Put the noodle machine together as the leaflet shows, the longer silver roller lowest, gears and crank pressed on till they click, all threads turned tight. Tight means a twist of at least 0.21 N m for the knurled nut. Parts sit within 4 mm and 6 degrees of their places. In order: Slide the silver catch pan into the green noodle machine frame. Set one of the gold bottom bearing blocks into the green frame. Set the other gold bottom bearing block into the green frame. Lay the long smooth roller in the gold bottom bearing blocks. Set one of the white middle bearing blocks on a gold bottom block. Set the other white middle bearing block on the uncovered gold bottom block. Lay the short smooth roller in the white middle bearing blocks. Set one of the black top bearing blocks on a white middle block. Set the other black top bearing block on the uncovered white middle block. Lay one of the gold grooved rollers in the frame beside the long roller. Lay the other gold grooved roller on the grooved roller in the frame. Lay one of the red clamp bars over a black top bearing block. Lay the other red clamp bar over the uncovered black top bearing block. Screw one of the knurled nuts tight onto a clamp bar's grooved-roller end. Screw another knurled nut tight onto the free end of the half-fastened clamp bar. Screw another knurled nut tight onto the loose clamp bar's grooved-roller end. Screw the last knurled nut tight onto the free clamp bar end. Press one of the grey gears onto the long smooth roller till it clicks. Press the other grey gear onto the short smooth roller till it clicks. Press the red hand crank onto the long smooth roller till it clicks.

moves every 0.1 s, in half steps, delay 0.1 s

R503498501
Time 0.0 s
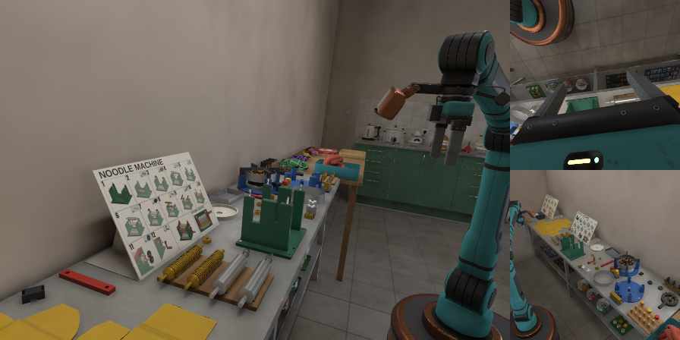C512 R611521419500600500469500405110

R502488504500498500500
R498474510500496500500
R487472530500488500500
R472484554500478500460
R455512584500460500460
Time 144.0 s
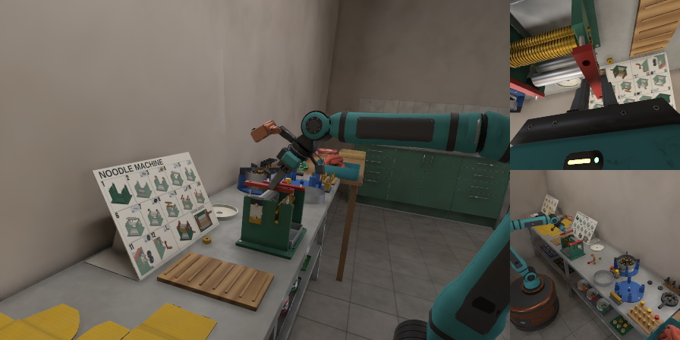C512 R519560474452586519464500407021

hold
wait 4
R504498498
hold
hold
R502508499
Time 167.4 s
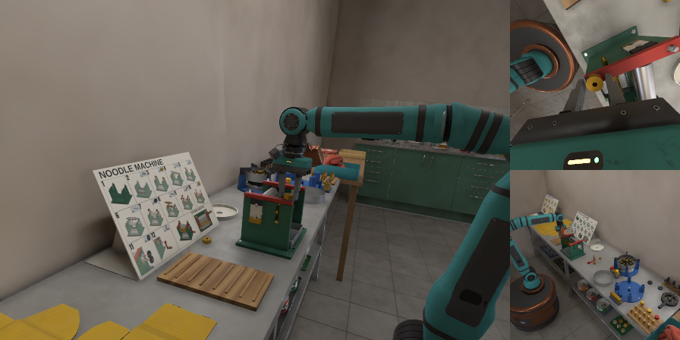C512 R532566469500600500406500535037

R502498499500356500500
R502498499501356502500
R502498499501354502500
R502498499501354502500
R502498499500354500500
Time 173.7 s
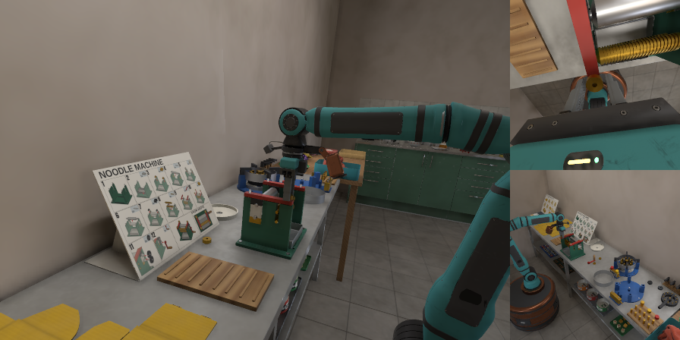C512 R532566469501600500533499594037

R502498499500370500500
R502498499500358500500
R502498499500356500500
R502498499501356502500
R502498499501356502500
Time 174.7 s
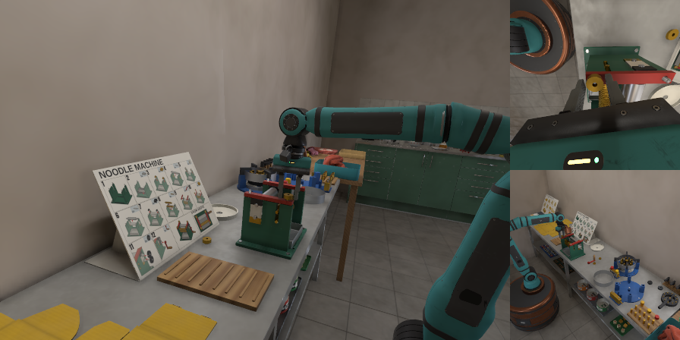C512 R532566469500600500400500495037

R502498499501356502500
R502498499500354500500
R502498499500354500500
R502498499498354501500
R504498498498356501500
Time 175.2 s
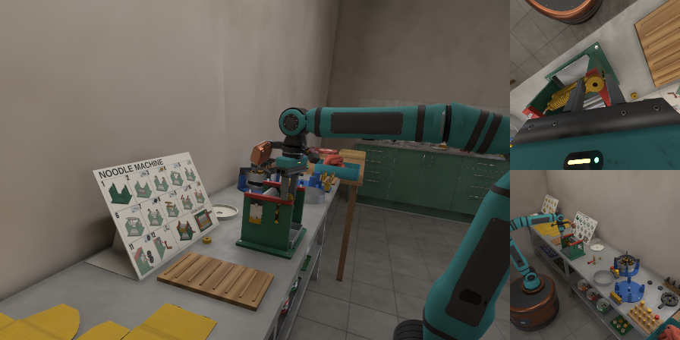C512 R532566469500600500454500411037

R502498499498356501500
R502498499499356503500
R502498499498354501500
R502498499500354500500
R502498499500354500500
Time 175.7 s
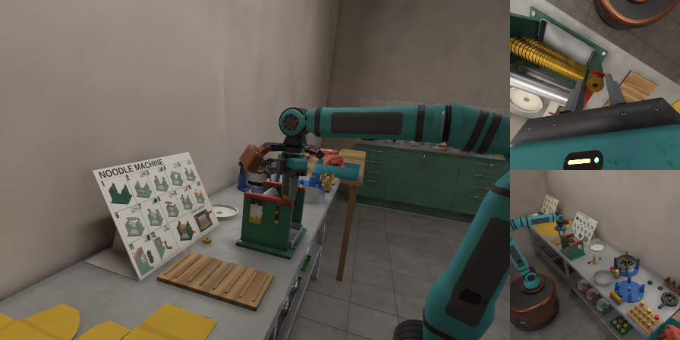C512 R532566469500600499553499415037

R502498499500356500500
R502496499500356500500
R502498499500356500500
R502498499500354500500
R502498499499356498500
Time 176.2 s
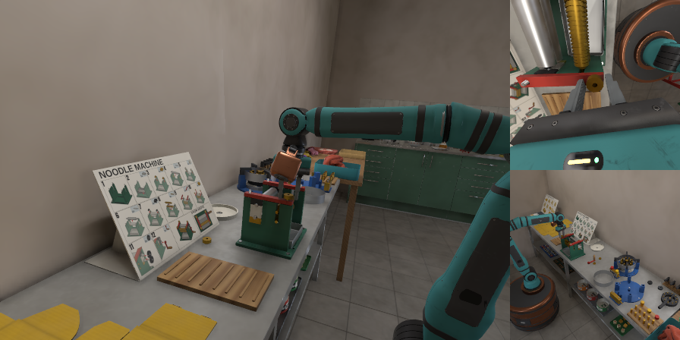C512 R532566469500600500600500503037

R502498499499382498500
R502498499499420498483
R502498499500458500500
hold
hold
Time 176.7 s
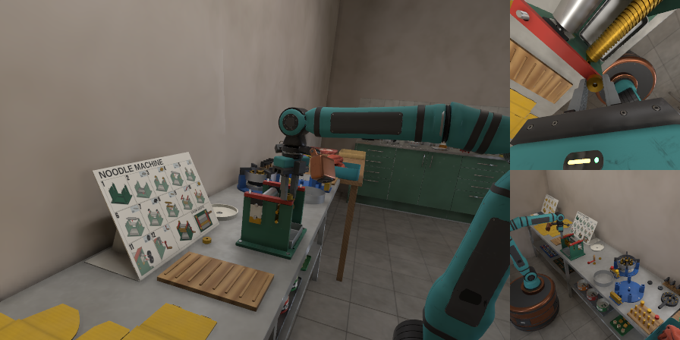C512 R532566469501600500577500564027

R503498501500500500492
hold
hold
R503498501500546500500
R502498499500592500500
R502498499500630500500
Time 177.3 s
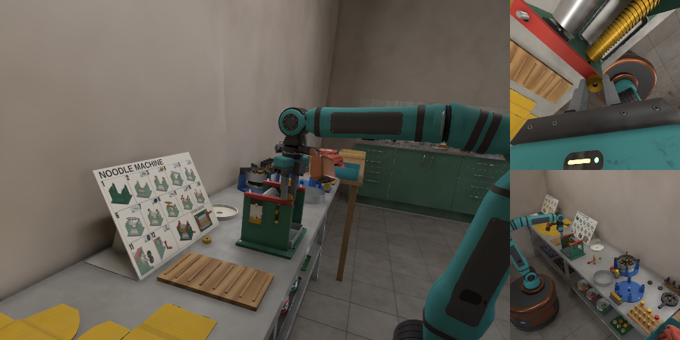C512 R532566469501600500587500548027

R502498499500642500500
R502498499500644500500
R502498499500644500500
R503498501500644500500
R503498501500646500500
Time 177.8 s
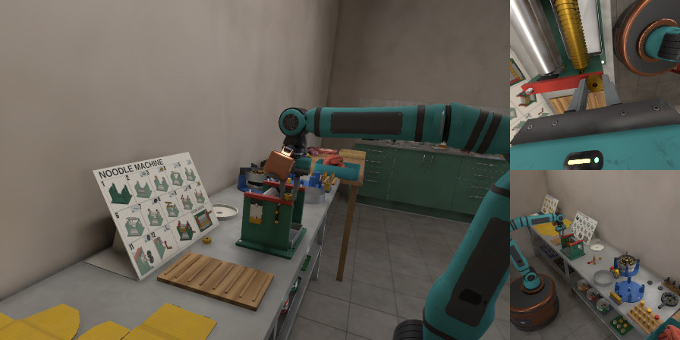C512 R532566469500600499587500450027

R502498499500646500500
R502498499500646500500
R502498499500644500500
R502498499500644500500
R502498499500646500500
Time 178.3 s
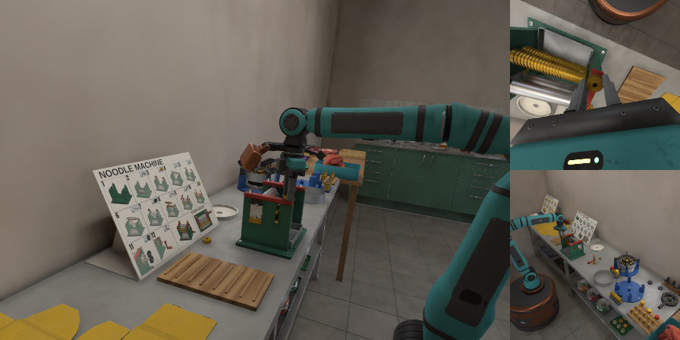C512 R532566469499600499501499400027

R502498499500646500500
R503498501500646500500
R503498501500644500500
R503498501500644500500
R502498499500644500500
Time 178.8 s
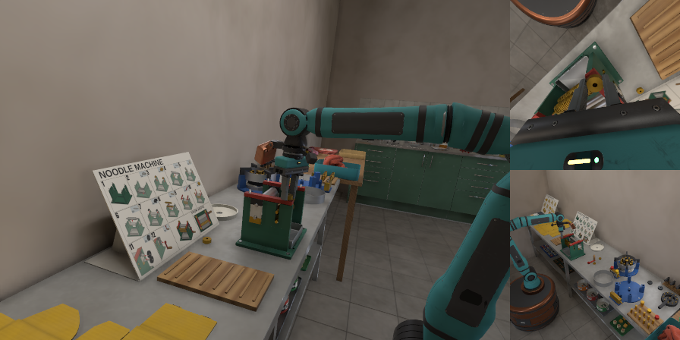C512 R532567469499600500414499449027

R502498499500646500500
R502498499500646500500
R503498501500646500500
R503498501500646500500
R503498501500644500500
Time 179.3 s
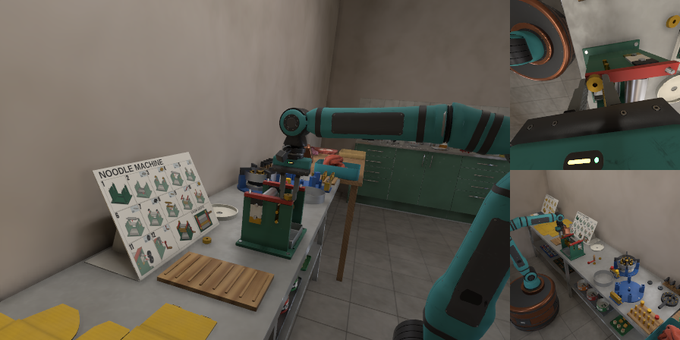C512 R532567469500600501413499549027

R503498501500644500500
R503498501500644500500
R503498501500646500500
R503498501500644500500
R503498501500618500500
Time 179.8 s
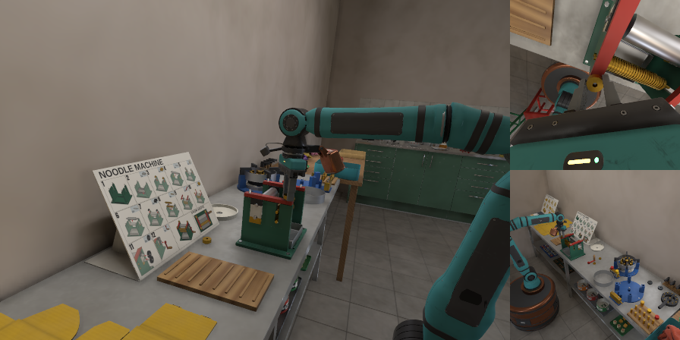C512 R532567469501600501497499600027

R503498501500580500510
R503498501500542500500
hold
hold
hold
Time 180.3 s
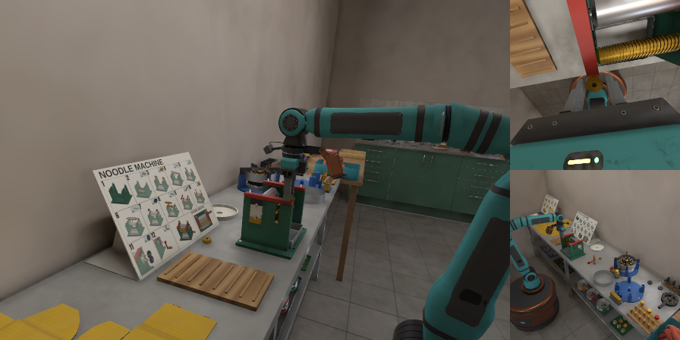C512 R532567469501600500533499594037

hold
R501498497500454500500
R502498499500408500500
R502498499500374500500
R502498499501362502500
R502498499501358502500
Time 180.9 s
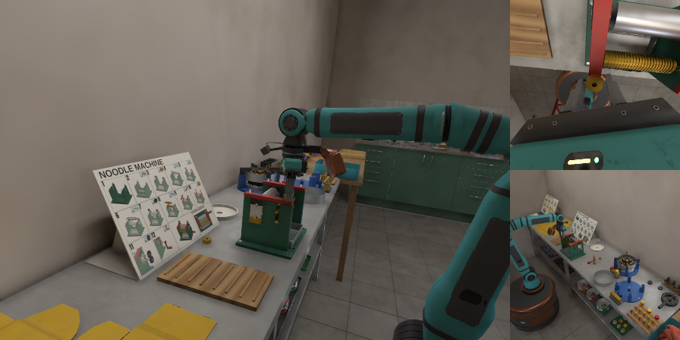C512 R532567469501600500485500599037

R502496499500356500500
R502498499500356500500
R502498499500356500500
R502498499501356502500
R501498497501356502500
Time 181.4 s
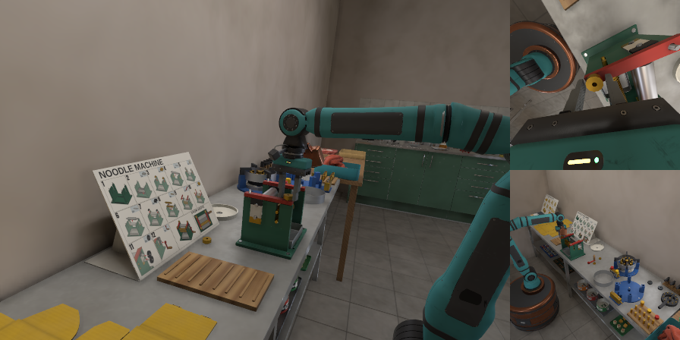C512 R532567469500600500407500538037

R501498497501358502500
R502498499500358500500
R502498499500358500500
R502498499500356500500
R502498499501356502500
